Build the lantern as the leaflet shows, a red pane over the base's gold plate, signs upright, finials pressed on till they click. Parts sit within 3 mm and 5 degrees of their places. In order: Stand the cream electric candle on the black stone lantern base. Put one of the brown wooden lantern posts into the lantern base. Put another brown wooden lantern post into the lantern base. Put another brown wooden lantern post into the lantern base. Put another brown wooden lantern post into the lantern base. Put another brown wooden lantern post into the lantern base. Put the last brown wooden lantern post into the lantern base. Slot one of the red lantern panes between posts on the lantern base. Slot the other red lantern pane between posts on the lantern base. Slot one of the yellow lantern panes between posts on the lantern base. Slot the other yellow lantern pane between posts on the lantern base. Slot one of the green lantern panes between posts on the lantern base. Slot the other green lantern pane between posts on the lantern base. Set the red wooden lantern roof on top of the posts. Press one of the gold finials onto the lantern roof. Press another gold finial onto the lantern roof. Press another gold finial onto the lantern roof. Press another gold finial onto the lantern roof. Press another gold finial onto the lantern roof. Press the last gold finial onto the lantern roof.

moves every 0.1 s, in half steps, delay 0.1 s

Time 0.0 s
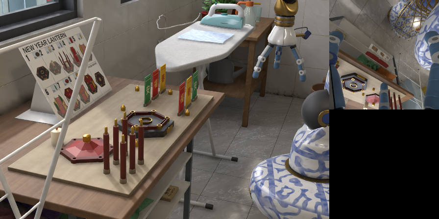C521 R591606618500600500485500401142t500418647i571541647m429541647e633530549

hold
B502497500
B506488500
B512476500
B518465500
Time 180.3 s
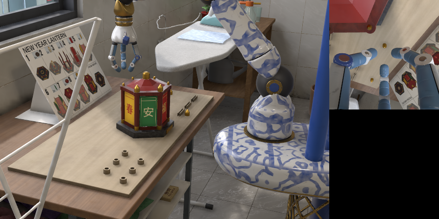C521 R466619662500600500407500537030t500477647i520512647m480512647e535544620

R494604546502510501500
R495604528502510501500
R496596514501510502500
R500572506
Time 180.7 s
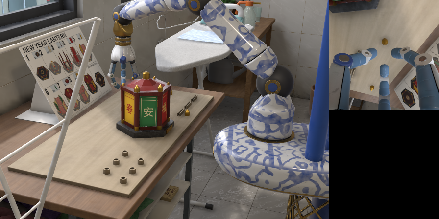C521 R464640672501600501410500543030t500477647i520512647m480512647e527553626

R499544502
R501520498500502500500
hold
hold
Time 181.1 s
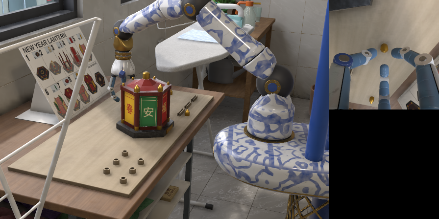C521 R464651673500600501412500547030t500477647i520512647m480512647e525556628

hold
hold
R500510500
R500522500
R500532500e488514497
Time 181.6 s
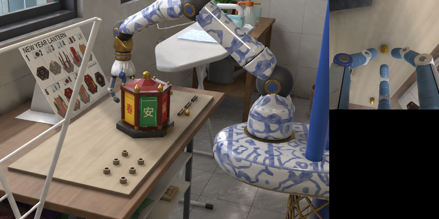C521 R464653673500600501412500547030t500477647i520512647m480512647e524557628

R500536500t500503500i498499500m502498500
R498528499t500505500i496498500m504497500
R500518500t500505500i496498500m505497500
R500510500t500505500i496497500m505497500
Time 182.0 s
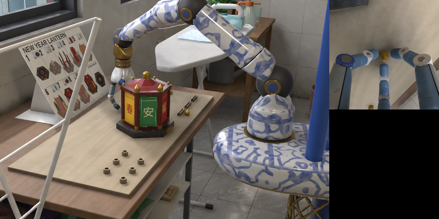C521 R464658673500600501412500547024t500481647i518510647m483510647e522559628

Rt500505500i496497500m505497500
Rt500505500i496497500m505497500
Ri495498500m503499500
Rt500505497i493496496m507496496
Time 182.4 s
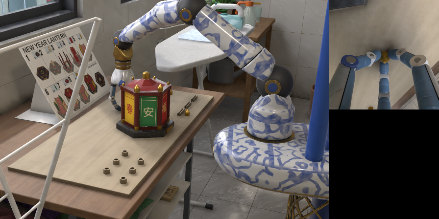C521 R464659673500600501412500547015t500485648i514508648m487508648e522560628

Rt500514492i483490489m518490488
Rt500521487i474485480m527484479
Rt500522486i473484479m528484478
R500496500i473485480
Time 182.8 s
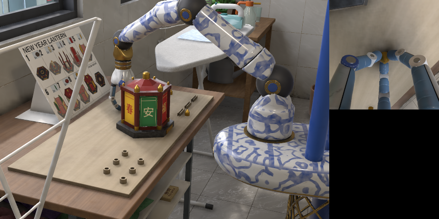C521 R464659673500600501411500547012t500487646i513507646m488507646e522560628

R499478496t500521487
R496454491m527484479
R492428483
R489410478
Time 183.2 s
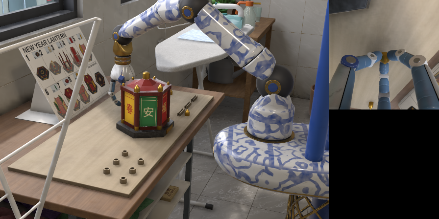C521 R463650671500600501412499547011t500487646i513507646m488507646e524556626

R488400474
R489398470
R492402461
R496408451
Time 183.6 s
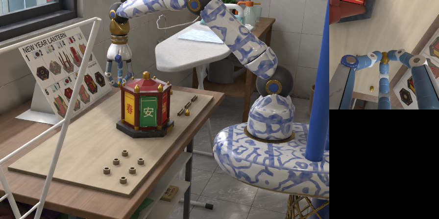C521 R461630665499600501412499547011t500487646i513507646m488507646e529550621

R503418435
R511436420
R518456408
R524472403
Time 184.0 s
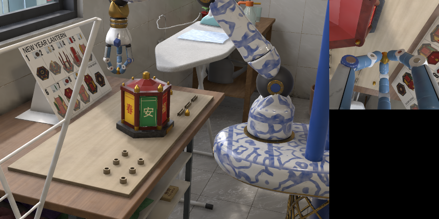C521 R463616649499600501412499547011t500487646i513508646m488507646e536542613

R523486407
R522496417501498498500
R515506442
R508510469
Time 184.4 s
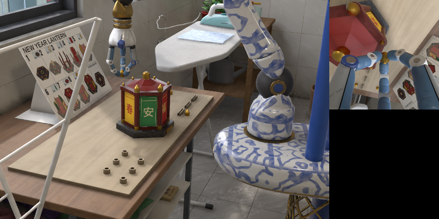C521 R467614632499600502411499546011t500487646i513508646m488507646e544536606

R501508488
hold
R500500500498500499500
hold
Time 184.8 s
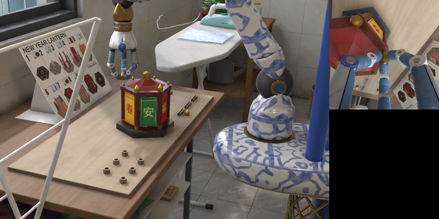C521 R467615630500600501411499546011t500487646i513508646m488507646e544536605

hold
R500502500502500501500
R502506499508500502500t500520488i474483480m528485479
R503508497513500506500
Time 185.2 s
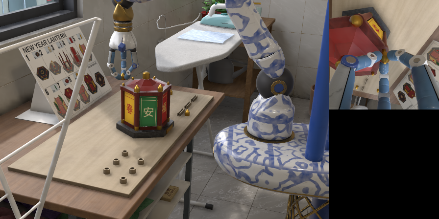C521 R467616630499600503411498546011t500487646i513507646m488507646e544536605

R503510497511500505500
R500510500
R500512500502500501500
R500510500
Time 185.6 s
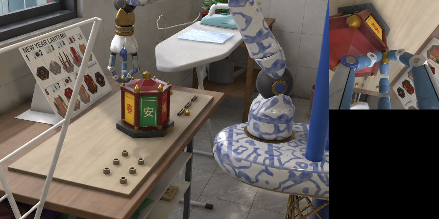C521 R468619630497600508411494546011t500487646i513507646m488507646e546535603

R502510501
R500510500
R500510500
R500510500
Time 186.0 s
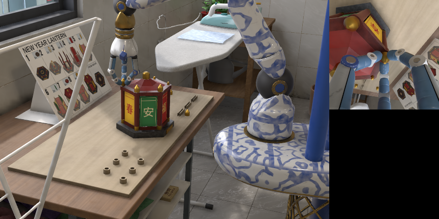C521 R468621630497600508411494546011t500487646i513507646m488507646e545535603

R500512500
R500516500
R500516500
hold
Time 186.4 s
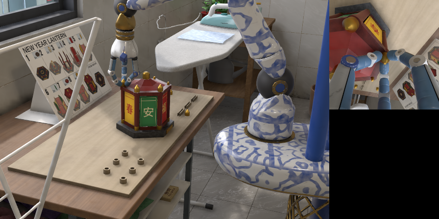C521 R468621630496600508411493546011t500487645i513507646m488507646e545535603

hold
R500506500501500498500t500510495i485491492m515492491
R500500500t500500501i499500500m501500500
Rt500499500i501500500m499500500
R499500502t500499500i501500500m499501500
Rt500498499i501500499
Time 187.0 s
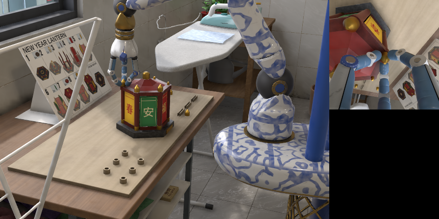C521 R468621630497600508411493546015t500486646i514508646m486508647e545535603

Rt500498499i502501499m499501499
Rt500493500i506503500m494503499
R500496500t500491501i506504501
R500476500i503502501m496503501
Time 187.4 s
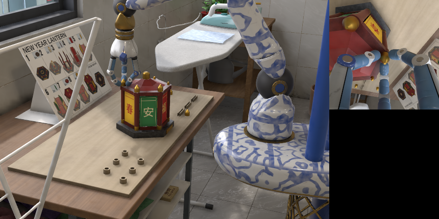C521 R468621630497600508411494546020t500483645i517509646m485509646e545536603

R504452501500498500500t500495501m498501501
R518428511500496500500t500500501
R537418522499496502500
R562440537499496502500
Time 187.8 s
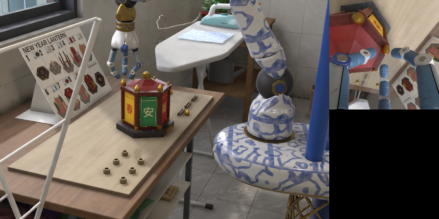C521 R469612631497600508411493545031t500475647i520511647m480511647e548534604

R582472549500496500500
R589504555502496501500
R593524556
R591540555501496498500
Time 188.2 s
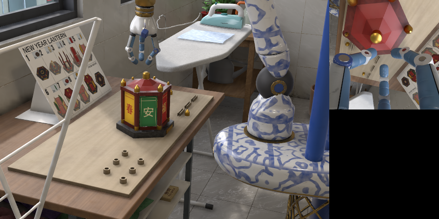C521 R487605642494599508410491542030t500477647i520511647m480511647e567527607

R589548555501496498500
R586556552500496500500
R582560551500496500500
R574566547500496500500
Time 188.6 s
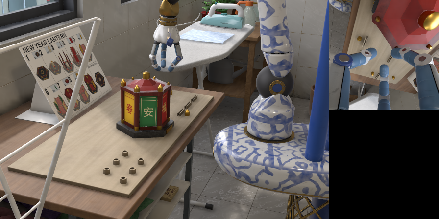C521 R505616653494599508408491539030t500477647i520511647m480511647e575526608

R569576543502496501500
R562586537502496501500
R552590530500496500500
R539594523500496500500
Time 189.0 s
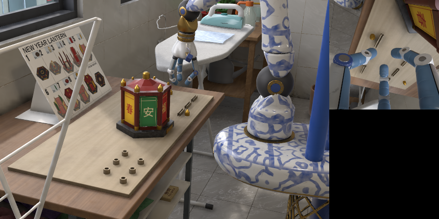C521 R519633662493599508407491536030t500477647i520511647m480511647e573526611

R525590515501496502500
R512568507
R505542503
R500518500
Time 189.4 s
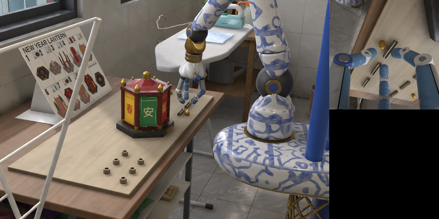C521 R524648665492599508407490534030t500477647i520511647m480511647e565528614

hold
R500500500
hold
hold
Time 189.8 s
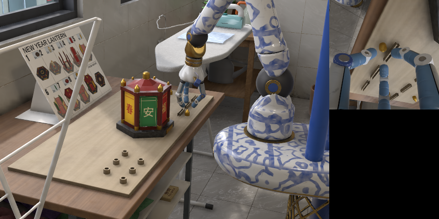C521 R524651665492599508407490534030t500477647i520511647m480511647e563529615

R500510500
R500522500
R500530500
R500534500t500504500i498499500m503499500
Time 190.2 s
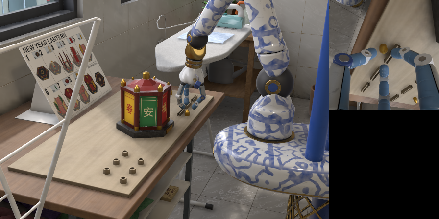C521 R524653665492599509407490534030t500477647i520511647m480511647e562530616

R500528500t500506500i496498500m505498500
R500520500t500506500i496498500
Rt500506500i496498500m505497500
Rt500506500i496497500m504497500
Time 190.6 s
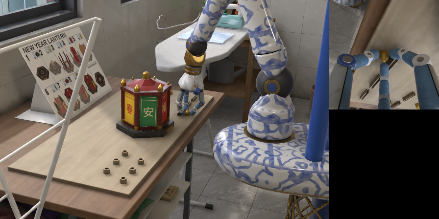C521 R524659665493599509406490534020t500483647i516509647m484510647e557532619

R500500500t500506500i496497500m504497500
Rt500502499i499499499m501499499
Rt500509494i488493493m512493493
Rt500518489i478487485m522487485
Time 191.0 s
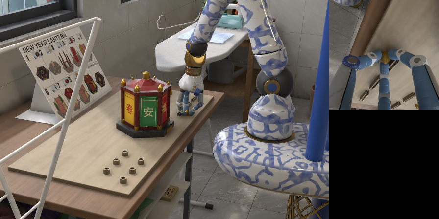C521 R524659665492599509406490534015t500486648i515508647m486508647e557532619

Rt500523486i472484479m528484479
hold
R500496500
R500476500500498500500
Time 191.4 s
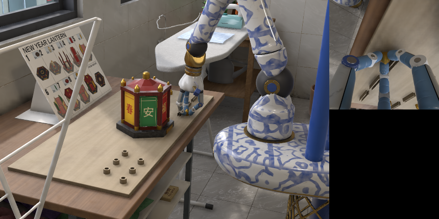C521 R524659665492599509406490534011t500488646i513508646m488507646e557532619

R500452500500496500500
R496424493500492500500
R491404487501488498500i480489485m519488485
R483396477501486498500i481489486
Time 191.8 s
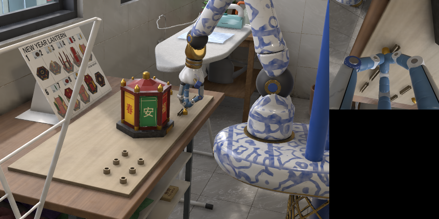C521 R524650664492599508406490531000t500494643i506503642m495503642e565529615

R478402467499486498500t500495504i506503505m495503505
R484440475t500498504i503502505m497501505
R492478490i501501504m499500504
Rt500504501i498499501m503498501
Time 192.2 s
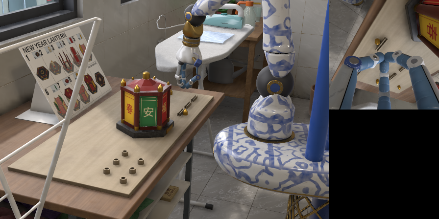C521 R520631659492599507403490523003t500491647i509505646m492505646e578526609

Rt500504500i495497500m505497500
Rt500503499i496498499m503498499
R503510505498502499500t500500499i499499499m501499499
R506526510497504497500t500493499i505503499m494503499
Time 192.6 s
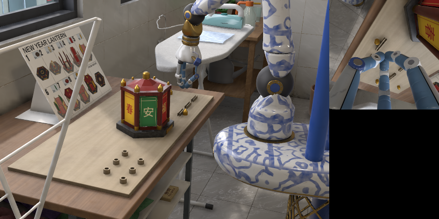C521 R520631659492599507403491523000t500493648i507504648m493504648e577526609

R508544515495508495500t500487499i511506499m489506499
R512556518495510495500t500487499i511506499m488507499
R513560520495512495500t500491500i508505500
R513558520495512495500
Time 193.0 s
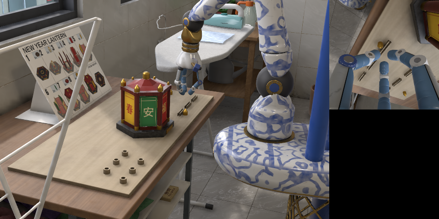C521 R522641662496600504404495529023t500480646i517510646m483510646e567528613

R510548515495508495500
R508534510497506495500
R504518507499504498500
hold
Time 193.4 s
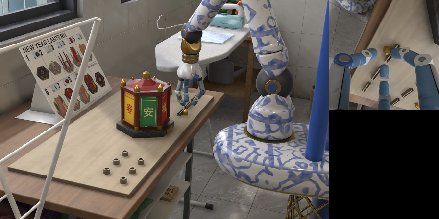C521 R525650665500600501406500535029t500477647i519511646m480511646e559531617

hold
hold
R500510500
R502522501
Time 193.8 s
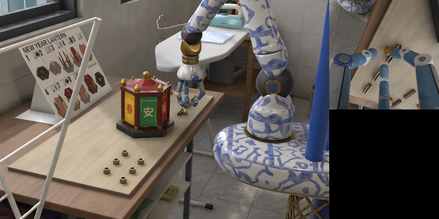C521 R525650665500600501406500535029t500477647i519511646m480511646e558531617

R500530500
R500532500
R500528500
R500520500
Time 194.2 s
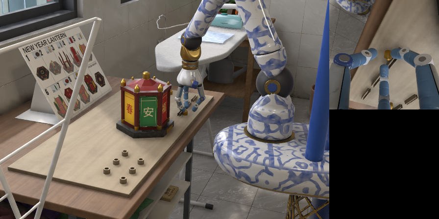C521 R525657665501600501406500535029t500477647i519511646m480511646e554533620

hold
R502502501
hold
Rt500505500i496498500m504498500
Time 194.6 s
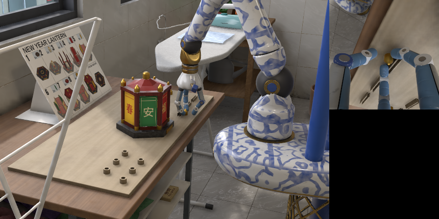C521 R525659666500600501406500535029t500477647i519511646m480511646e553533620

hold
Rt500505500i496497500m504498500
Rt500502499i498499499m502499499
Rt500505498i494497497m506497497
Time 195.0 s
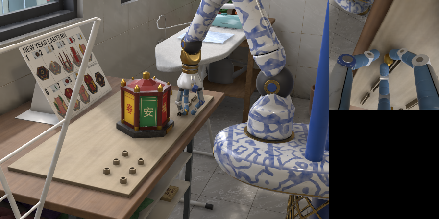C521 R525659666500600501406500535021t500483647i516509647m484510647e553533620

Rt500507496i491495495m510494495
Rt500507497i490495495
Ri491496496m509496496
hold
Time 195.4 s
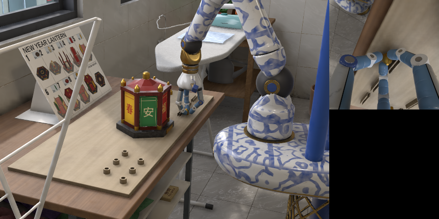C521 R525659666500600501406500535012t500490643i514506645m485506645e553533620

hold
R505498497t500499500
R509498496i492499497m508499497
R509498496i493499497m507499497
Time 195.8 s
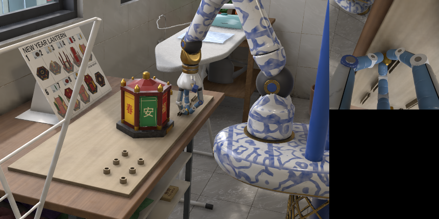C521 R525658665500600501406500535012t500490643i514505645m485506645e554533620

R507502498i492499497m508499497
Rt500501499i491498496m509498496
hold
hold
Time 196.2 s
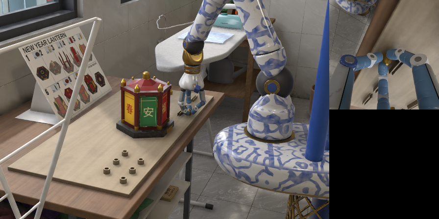C521 R527659665500600501406500535012t500489643i514505645m485505645e554533620

R500498500500498500500t500500501i492499497m508499497
Rt500495502i497502499m503501499
Rt500490503i503505501m497505501
Rt500489503i505506502m496506502
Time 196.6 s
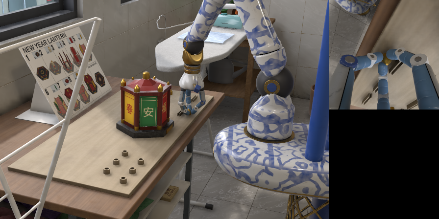C521 R527658665500600501406500534015t500487644i515506645m485506645e555533620

Ri505505502m496505502
Ri503503501m497502501
Ri501501500
hold
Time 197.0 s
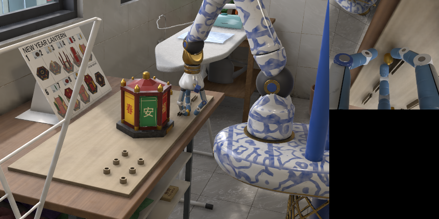C521 R527658665500600501406500534029t500477647i520512647m480511647e555533620

R496502501
R493502502
hold
hold
R498500499
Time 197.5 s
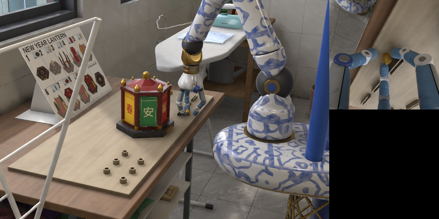C521 R526659665500600501406500534030t500477647i520511647m480511647e554533620

hold
hold
hold
R497498503500502500500
R495498505t500503500i498498500m503498500
